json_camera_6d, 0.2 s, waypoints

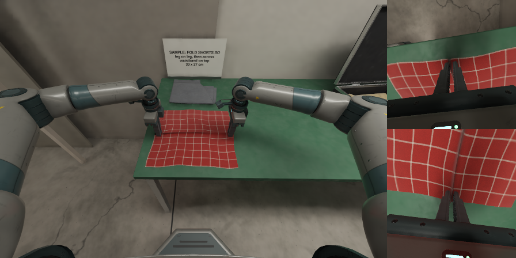R 187 20 746, 0 66 75, 2 -75 66, 10. L -175 19 747, 0 66 75, 2 -75 66, 9. Base. Head 0 49. Camera 588, 0 -66 -75
{"right": {"position": [0.187, 0.020, 0.746], "rotation": [-1.000, -0.015, 0.013, 0.020, -0.754, 0.656], "gripper": 0.010}, "left": {"position": [-0.175, 0.019, 0.747], "rotation": [-1.000, -0.017, 0.014, 0.022, -0.754, 0.657], "gripper": 0.009}, "base": [0.000, 0.000, 0.000], "head": [0.000, 0.849]}

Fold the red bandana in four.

{"right": {"position": [0.186, 0.023, 0.749], "rotation": [-1.000, -0.015, 0.013, 0.020, -0.753, 0.657], "gripper": 0.007}, "left": {"position": [-0.175, 0.021, 0.749], "rotation": [-1.000, -0.017, 0.014, 0.022, -0.753, 0.658], "gripper": 0.006}, "base": [0.000, 0.000, 0.000], "head": [0.000, 0.849]}
